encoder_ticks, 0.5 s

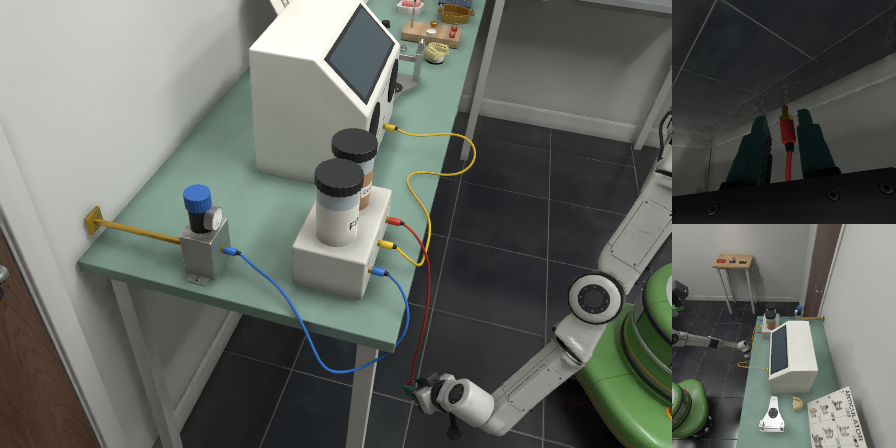R joints -42 36 95 20 -129 -52 122, 792 9 415, 19 -67 -72, 93 35 -7, 28. Torso joints 309. Base. Camera 1211 721 1644, -20 -72 -67, -97 23 4
1565,2454,3128,2279,583,1457,3433,28,309,0,0,2048

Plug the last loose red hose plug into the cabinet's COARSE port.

1586,2452,3117,2262,572,1457,3441,28,309,0,0,2048
